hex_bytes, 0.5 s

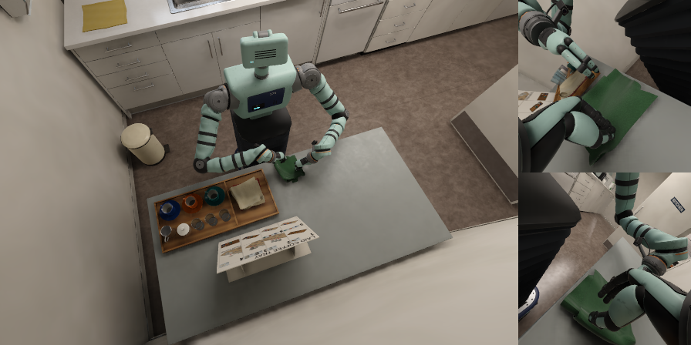R 82 1160 565, 0 100 1, 95 -1 32, 25, tips 13 20 104, 18 58 105, 3 58 105. L 203 1213 549, 0 100 1, 95 0 32, 0, tips 12 -36 104, 18 -41 105, 4 -40 105. Base. Camera 2066, -2 92 40, 100 2 0

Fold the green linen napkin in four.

800800800800800800B1A80080080080080080080080080080F87280C800800800FFF80C7D37D77FC82B7E77FF8127F2800800800
